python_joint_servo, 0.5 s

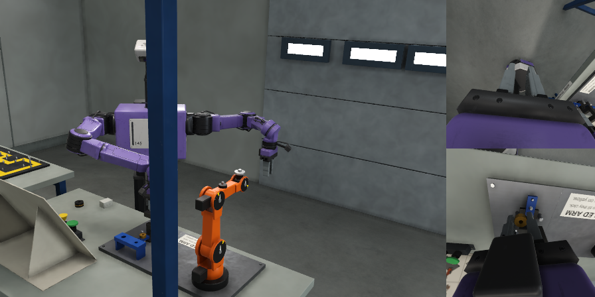R joints 91 12 73 96 -64 -88 -48, 423 35 99, -1 -1 -100, 39 92 -1, 27. L joints 96 128 90 123 -50 -119 -90, 246 550 214, 0 -1 -100, 82 -57 1, 26. Torso joints 748. Base. Camera 2075 148 925, -95 10 -31, 9 100 3
right.servo_j([1.597, 0.209, 1.279, 1.672, -1.115, -1.540, -0.832])
right.gripper.move(0.027)
left.servo_j([1.683, 2.232, 1.571, 2.147, -0.876, -2.069, -1.567])
left.gripper.move(0.026)
torso.move(0.748)
base.move(0.000, 0.000, 0.000)

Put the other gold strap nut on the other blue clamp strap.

right.servo_j([1.485, 0.124, 1.305, 1.524, -1.195, -1.537, -1.232])
right.gripper.move(0.000)
left.servo_j([1.682, 2.231, 1.572, 2.144, -0.873, -2.070, -1.568])
